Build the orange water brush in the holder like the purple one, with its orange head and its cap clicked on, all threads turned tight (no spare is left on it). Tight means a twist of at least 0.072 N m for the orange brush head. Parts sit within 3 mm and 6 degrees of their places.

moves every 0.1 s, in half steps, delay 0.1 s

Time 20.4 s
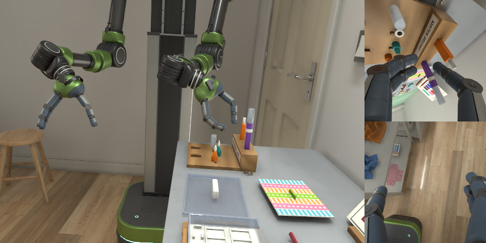C516 R419563453514583446402503479126t500425646i512574647m488574647e425518560 L538556453550576459586463536025t500522646i512479646m488479646e528513549

L494492504420438574500
L494490504426430578500
L492492502430424580500
L492492502438418582500
L492494502448412581500
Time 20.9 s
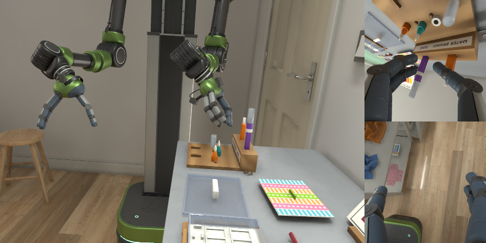C516 R419563453514583446402503479126t500425646i512574647m488574647e425518560 L536554453536570438561533572025t500522646i512479646m488479646e533516556

L490496502458406581500
L490500502470402583500
L490504500482400580500
L492508500494402580500
L494514498508406576500
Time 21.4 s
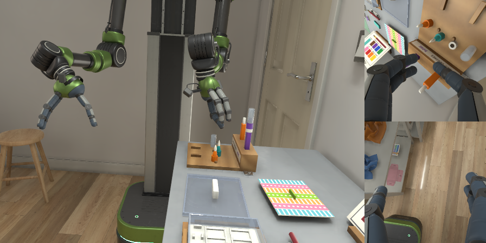C516 R419563453514583446402503479126t500425646i512574647m488574647e425518560 L534554453536574444482565574025t500522646i512479646m488479646e536516555

L496520500520412574500
L496524498532418569500
L498530498542426567500
L500532496547436559500
L502534496547448553500
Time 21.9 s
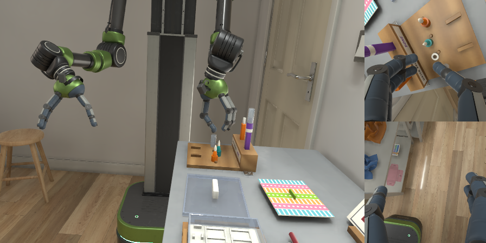C516 R419563453514583446402503479126t500425646i512574647m488574647e425518560 L533560453520595476420530552025t500522646i512479646m488479646e540513545

L502536498539462539500
L502536500529476527500
L502526502
hold
L500504502502498502500
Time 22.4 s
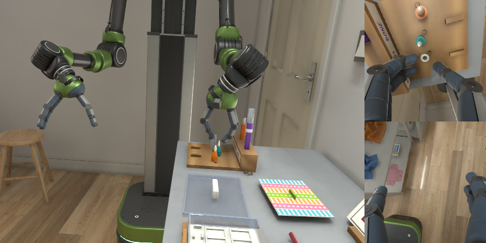C516 R419563453514583446402503479126t500425646i512574647m488574647e425518560 L532567453501600500407500537025t500522646i512479646m488479646e545507533

hold
L500500502
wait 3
L500516504
L500532504498500500500
L500544504
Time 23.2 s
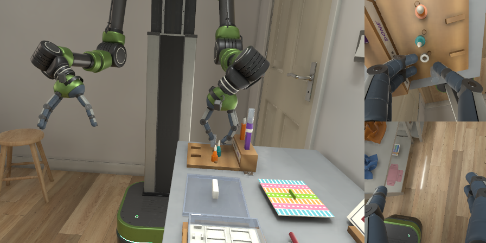C516 R419563453514583446402503479126t500425646i512574647m488574647e425518560 L532568453500600501407500536025t500522646i512479646m488479646e545507533

L500542502
L500528502
L500514502
hold
hold
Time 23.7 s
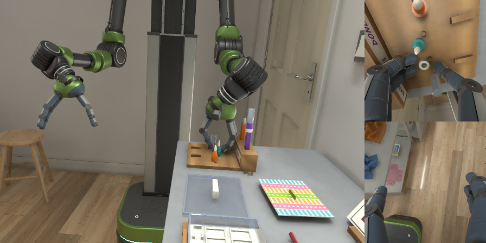C516 R419563453514583446402503479126t500425646i512574647m488574647e425518560 L532575453500600500407500536025t500522646i512479646m488479646e545507533

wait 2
Lt500496500i500503500m500504500
Lt500495500i500504500
Lt500495500i500504500m500504500
Lt500495500i500504500m500504500
Lt500495500i500504500m500504500
Lt500495500i500504500m500504500
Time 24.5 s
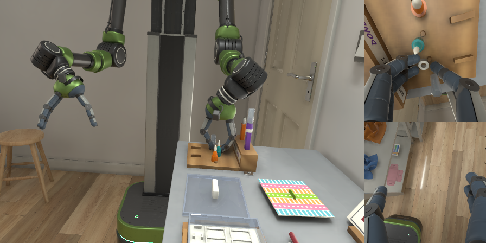C516 R419563453514583446402503479126t500425646i512574647m488574647e425518560 L532575453500600500407500536016t500517646i512483646m488483646e545507533

Lt500495500i500504500m500504500
Lt500499500i500505500m500505500
Lt500498499i500501500m500501500
hold
Lm500500499
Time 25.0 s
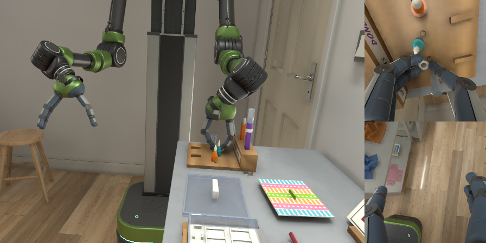C516 R419563453514583446402503479126t500425646i512574647m488574647e425518560 L532574453500600500407500536010t500514646i512487647m488487647e545507533

hold
hold
L500484502
L502468502498500498500
L504446504492502488500
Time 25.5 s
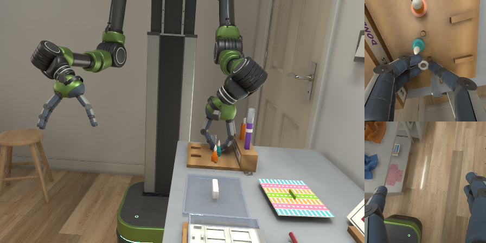C516 R419563453514583446402503479126t500425646i512574647m488574647e425518560 L532574453500600500407500536010t500514646i512486647m488486647e545507533

L508434506481508478500
L510436510469528469500
L512448512459550465500
L510462512455570461500
L510474508455582461500
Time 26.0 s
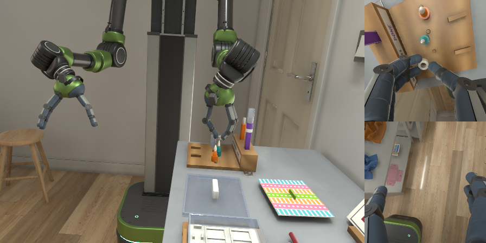C516 R419563453514583446402503479126t500425646i512574647m488574647e425518560 L534564454513598485413518545010t500514646i512486647m488486647e542511540

L506480504459592459500
L504484502467598459500
L502486500475604457500
L500486498481608456500
L500484496491612454500
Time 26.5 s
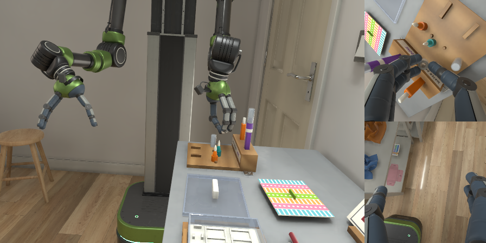C516 R419563453514583446402503479126t500425646i512574647m488574647e425518560 L535559453517585450461552576010t500514646i512486647m488486647e540516553

L500480494499612452500
L502474492507612452500
L504472492515612452500
L510466494523610451500
L516460496529606449500
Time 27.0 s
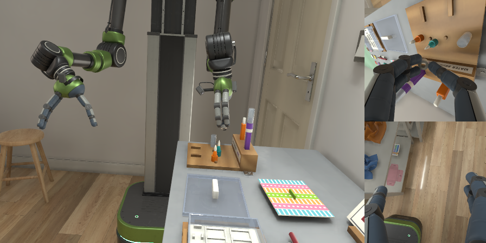C516 R419563453514583446402503479126t500425646i512574647m488574647e425518560 L535555451500581442539554575010t500514646i512486647m488486647e539516555

L528454501537602451500
L540450505541598453500
L556450513547594457500
L568454518551592461500
L569470522553588467500
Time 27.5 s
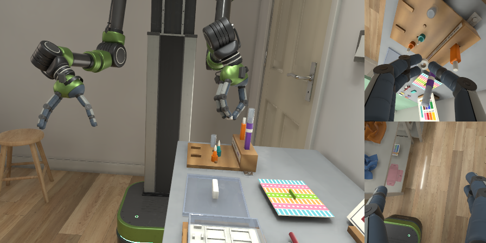C516 R419563453514583446402503479126t500425646i512574647m488574647e425518560 L541547451494594465592519536010t500514646i512486647m488486647e538514548

L559486521553580475500
L540504515544562483500
L522514507532542489500
L510516506520524494500
hold
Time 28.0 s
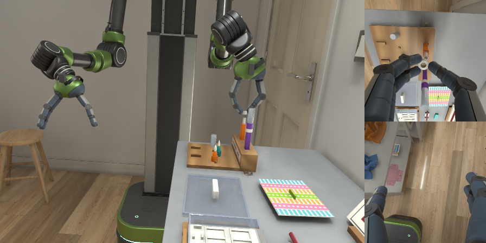C516 R419563453514583446402503479126t500425646i512574647m488574647e425518560 L551545455501600498599499489010t500514646i512486647m488486647e539511542

hold
L500500502
hold
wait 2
L502500502500500504500
L504502502502500508500
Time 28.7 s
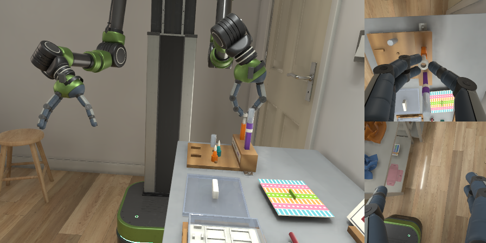C516 R419563453514583446402503479126t500425646i512574647m488574647e425518560 L551546455503600502599498484010t500514646i512486647m488486647e539511541

L504506502502500510500
L504510502
L502516502502500504500
L502518502
L500522502
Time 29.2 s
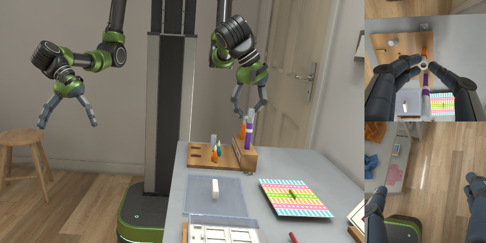C516 R419563453514583446402503479126t500425646i512574647m488574647e425518560 L552548455498600504599502484010t500514646i512486647m488486647e540511540

L500524502
L500520504
hold
hold
hold
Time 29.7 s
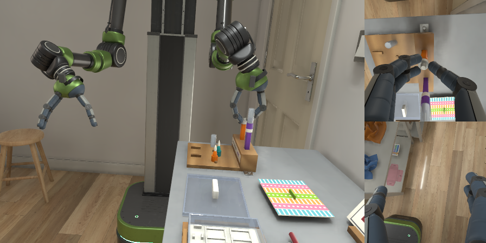C516 R419563453514583446402503479126t500425646i512574647m488574647e425518560 L552552455498600504599503484010t500514646i512486647m488486647e540511541

hold
Lt500499500
Lt500501500i500501500m500500501
Lt500502500i500498500m500498500
Lt500503500i500497500m500497500
Lt500504500i500495500m500495500
Lt500506500i500494500m500494500
Li500496500m500496500
hold
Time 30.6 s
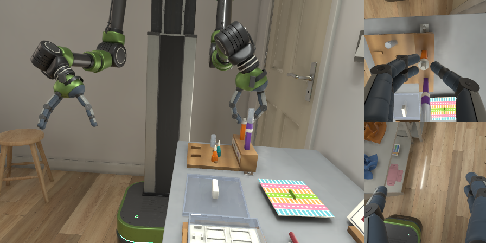C516 R419563453514583446402503479126t500425646i512574647m488574647e425518560 L552552455498600504599503484019t500518646i512482647m488481647e540511541

hold
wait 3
L496484496
L488466488
L467444469498502502500
L449432453
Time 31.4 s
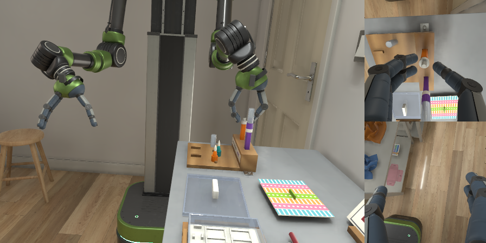C516 R419563453514583446402503479126t500425646i512574647m488574647e425518560 L551550455498600504599503484025t500521646i512480647m488479647e540511540

L428430434496504502500
L416442422496504502500
L414476418496504504500
L420514424496504504500
L437558442
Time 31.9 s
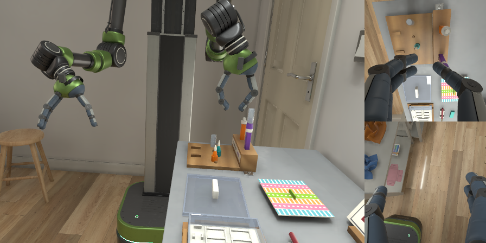C516 R419563453514583446402503479126t500425646i512574647m488574647e425518560 L538539442497600502598503482025t500521646i512480647m488479647e535503528

L455586461
L475596479
L490592492
L496576500
L500560502
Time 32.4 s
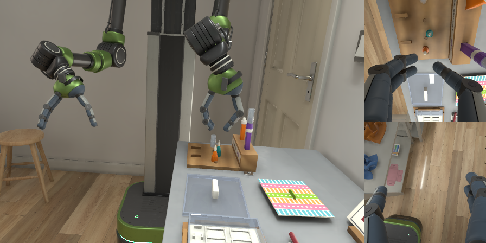C516 R419563453514583446402503479126t500425646i512574647m488574647e425518560 L529554433496600502598504481025t500521646i512480647m488479647e531498521

L500538502498502500500
hold
hold
hold
hold
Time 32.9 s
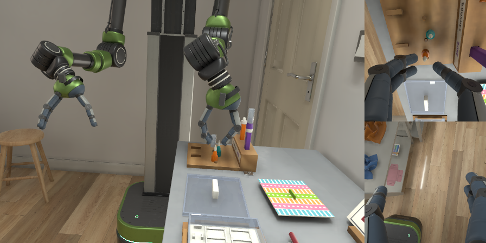C516 R419563453514583446402503479126t500425646i512574647m488574647e425518560 L529562433496600501598504480025t500521646i512480647m488479647e531498521

L502498504
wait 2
L502518504
L502536504
L502552504
L502554502500498500500
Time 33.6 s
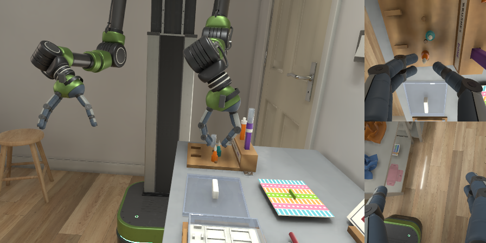C516 R419563453514583446402503479126t500425646i512574647m488574647e425518560 L529564434496600501598504480025t500521646i512480647m488479647e531498521

L502552502
L502544502
L500530502
hold
hold
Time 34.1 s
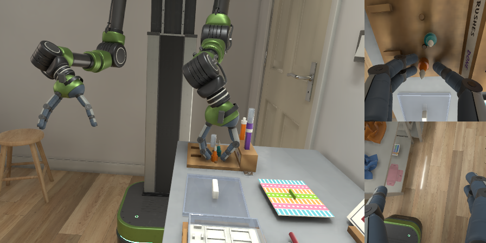C516 R419563453514583446402503479126t500425646i512574647m488574647e425518560 L529574434496600501598504481025t500521646i512480647m488479647e530496519

hold
hold
hold
Lt500495500i500506500m500506500
hold
Lt500495500i500506500
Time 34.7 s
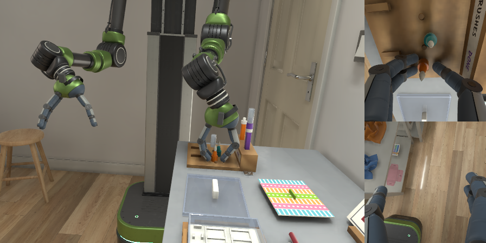C516 R419563453514583446402503479126t500425646i512574647m488574647e425518560 L529574434496600501598504481021t500520645i512482647m488482647e530495519

Lt500495500i500506500m500506500
Lt500495500i500506500m500506500
Lt500495500i500506500m500506500
Lt500500499i500501499m500506499
Lt500497498i500504498m500503498
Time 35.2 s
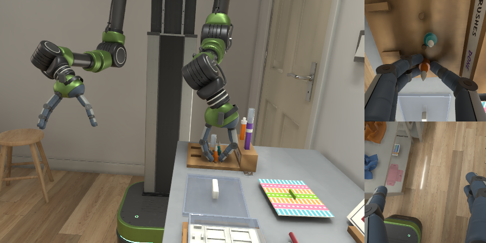C516 R419563453514583446402503479126t500425646i512574647m488574647e425518560 L529574433496600501598504481010t500515646i512488648m488488647e530495519

Lt500493497i500506497m500504498
Lt500490496i500508497m500505497
Lt500490497i500507498
hold
Lt500492498
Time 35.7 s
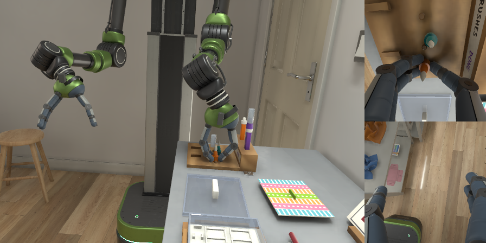C516 R419563453514583446402503479126t500425646i512574647m488574647e425518560 L529575434496600501598504481008t500514645i512489647m488489646e530495519

Li500507497m500506498
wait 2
R500496502 L502498504
R500486502e500488496 L502488504e502486498
R500472502e500472496 L502474504e500472498
R502454502e500456496 L502456502e500454498
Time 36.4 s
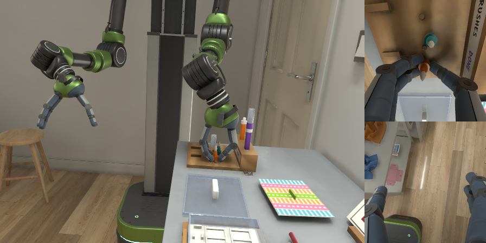C516 R419563453514583446402503479126t500425646i512574647m488574647e425518560 L529574434496600501598504481008t500514645i512489647m488489646e530495519

R502440502e500448496 L500440502e500446498
R502434502e500444496 L500432504e500444500
R502436502e500442496 L500434504e500442498
R500438502e498442496 L500438504e500440498
R500440502e500442496 L502440502e500438496
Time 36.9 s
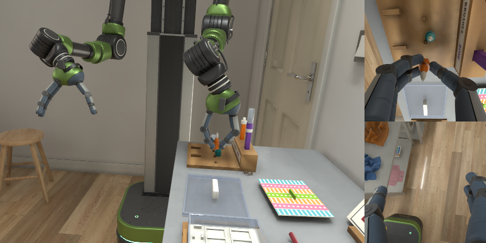C516 R419552453514583446402503479126t500425646i512574647m488574647e425508560 L529564434496600501598504481008t500514645i512489647m488489646e530487520

R500440502e498442496 L502440502e500438496
R502442502e500442496 L502440502e500438496
R502442502e500442496 L502442502e500438496
R502440502e500442496 L500440502e500440496
R500442502e498442496 L500444502e500440496
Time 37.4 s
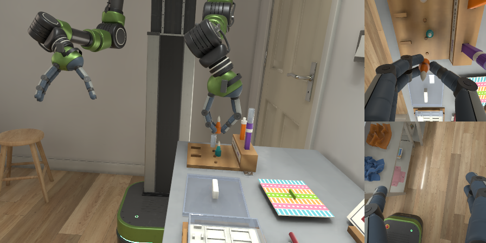C516 R419541453514583446402503479126t500425646i512574647m488574647e425497560 L529553434496600501598504481008t500514645i512489647m488489646e531476520

R500444502e498444496 L500444502e500440496
R500446502e498444496 L500446502e500440496
R502446502e500444496 L502446502e500440496
R502452502e500444496 L502452502e500438494
R502464502e500450496 L502464504e500444492
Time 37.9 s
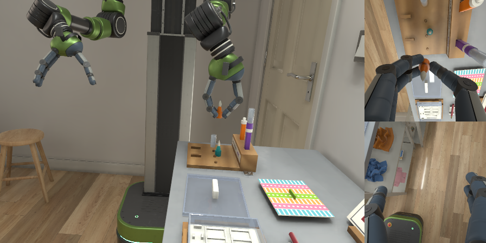C516 R419530453514583446402503479126t500425646i512574647m488574647e425486560 L529542434496600501598504481008t500514645i512489647m488489646e530465520

L502478504
hold
hold
hold
L512496514500486502500
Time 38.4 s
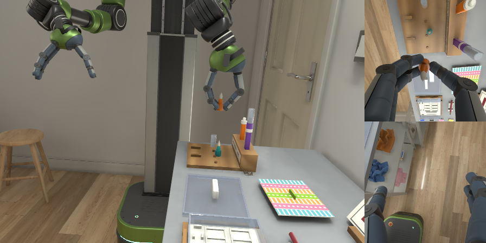C516 R419526453514583446402503479126t500425646i512574647m488574647e425480560 L529538434496600501598504481008t500514645i512489647m488489646e530458519

L529496529500470502500
L549502551500448502500
R502496504 L568508568500432502500
L580516580502420502500
L584522584502416504500
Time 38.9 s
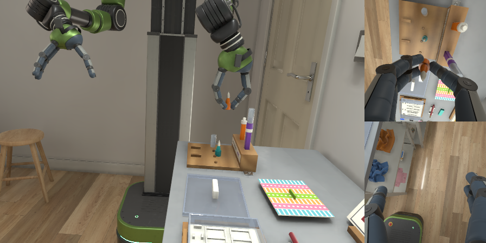C516 R419526453514583446402503479126t500425646i512574647m488574647e425480560 L535538439495600500600505503008t500514645i512489647m488489646e534462523

L580526580502420504500
L572530572502428502500
L551530553502446500500
L533528535502464500500
L516520518502480500500
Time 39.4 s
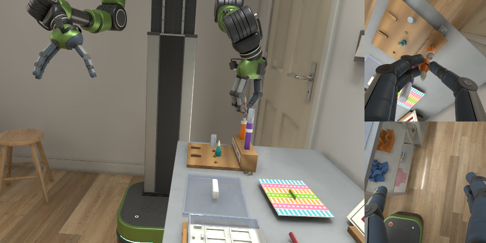C516 R419526453514583446402503479126t500425646i512574647m488574647e425480560 L550544454493600497584507554008t500514645i512489647m488489646e541468531

L508510510
hold
hold
hold
L500504502502500498500
L498508502
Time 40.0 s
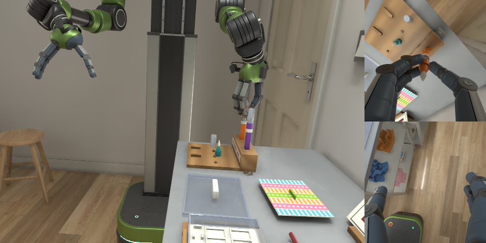C516 R419526453514583446402503479126t500425646i512574647m488574647e425480560 L552546456494600498581506559008t500514645i512489647m488489646e542468531

R500498502 L498512502502500496500
L498514502500502498500
L500510502500508498500
L502504502500518500500
L502500502500538500500
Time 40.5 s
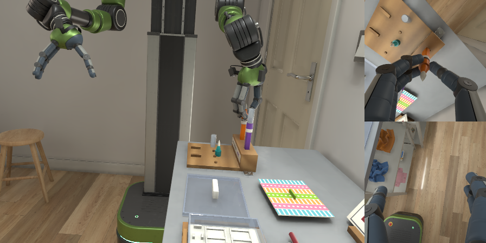C516 R419526453514583446402503479126t500425646i512574647m488574647e425480560 L551548456495600499582504557008t500514645i512489647m488489646e541467530

L500500502500558500500
L500500502500588500500
L500500500500612500500
L500500500498630500500
L500500502498636500500
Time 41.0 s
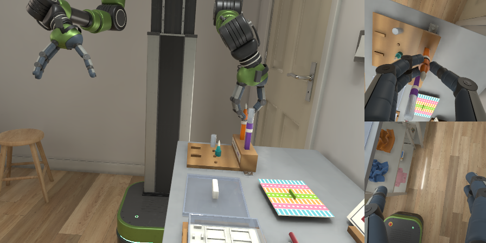C516 R419526453514583446402503479126t500425646i512574647m488574647e425480560 L551549456495600502599505511007t500514645i512489647m488489646e541471536

L500500502498640498500
L500500502498640498500
L500500502498642498500
L500500500496638500500
L502500500496616500500
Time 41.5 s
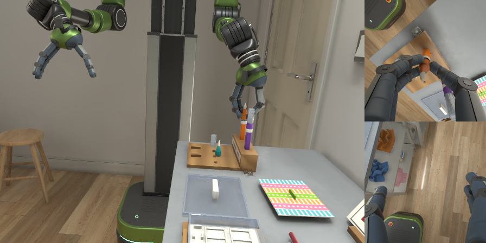C516 R419525453514583446402503479126t500425646i512574647m488574647e425480560 L551549456498600506567506426007t500514645i512489647m488489646e542477550

L502498500496588500500
L502498500496554500500
hold
L500498500498512500500
hold
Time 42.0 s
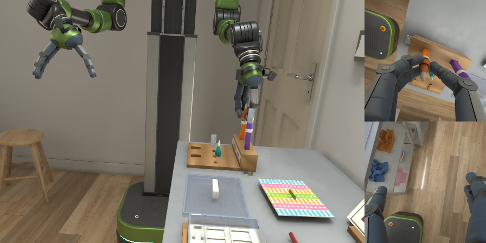C516 R419525453514583446402503479126t500425646i512574647m488574647e425480560 L551549455501600505524504403008t500514645i512489647m488489646e543479555

hold
hold
L500500502500498500500t500494497i500505498m500504498
Lt500498499i500502499m500501499
L500500502500492500500t500501500i500499500m500499500
L500498502500484502500t500502500i500498500m500498500
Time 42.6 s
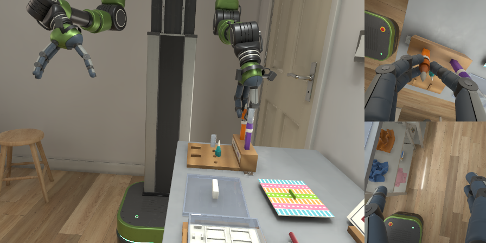C516 R419525453514583446402503479126t500425646i512574647m488574647e425480560 L551549455501600505524504403009t500515645i512489647m488489646e543479556

L502498502502466502500t500503500i500497500m500497500
L502500502504444502500t500504500i500495500m500496500
L502500502504412504500t500505500i500493500m500494500
L504500502504384506500t500502500i500495500
L506500502504364506500
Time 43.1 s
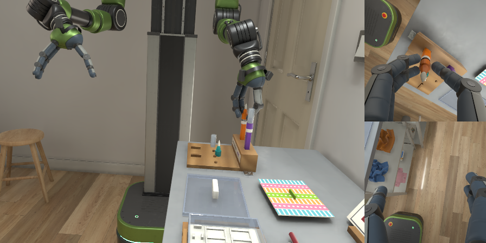C516 R419525453514583446402503479126t500425646i512574647m488574647e425480560 L551549456497600507555507417020t500520645i512483647m488483646e543478553

L506498502502356506500
L504498502500352504500
L504498504500352502500
L502498504500352500500
L502498504502352498500
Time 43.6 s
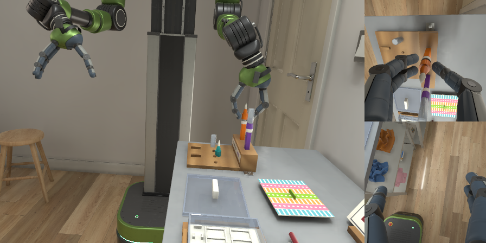C516 R419525453514583446402503479126t500425646i512574647m488574647e425480560 L551549456488599500599512498021t500520645i512481647m488481646e542474542

L502498506502352498500
L500498506502352498500
L500496506502352500500
L498496506502352500500
L498496506502352500500
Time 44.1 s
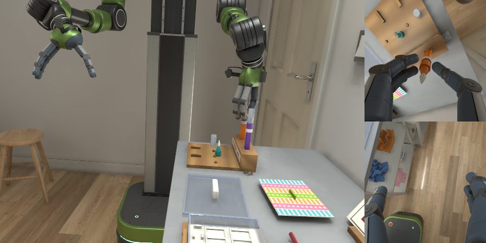C516 R419526453514583446402503479126t500425646i512574647m488574647e425480560 L551549456494599490556512582021t500520645i512481647m488481646e543468531

L498498504502352500500
L498498504502352500500
L498498502502352502500
L498498504502352502500
L498498502502352502500
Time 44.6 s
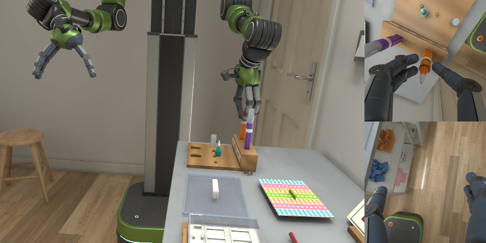C516 R419525453514583446402503479126t500425646i512574647m488574647e425480560 L551549456505599490461511591021t500520645i512481647m488481646e547466528

L498496502502352502500
L496498500500352502500
L496498500500352502500
L498498500500356502500
L498498502500378502500
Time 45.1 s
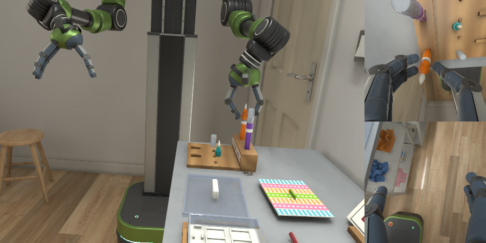C516 R419525453514583446402503479126t500425646i512574647m488574647e425480560 L551549455511599498402511517021t500520645i512481647m488481646e549471536

L498498502500408502500
L498498502498444502500
hold
L500498502498488500500
L500498502500496500500
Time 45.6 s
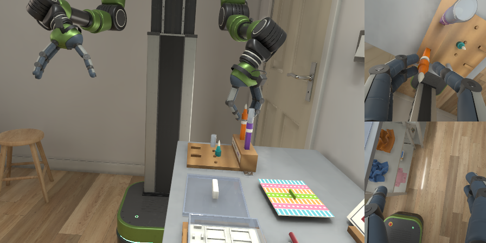C516 R419525453514583446402503479126t500425646i512574647m488574647e425480560 L550549455509599503406510467021t500520645i512481647m488481646e548474543

hold
L500498502
Lt500496500i500504500m500504500
Li500505500
L502498502500502498500t500496500i500505500m500504500
Lt500496500i500505500m500504500
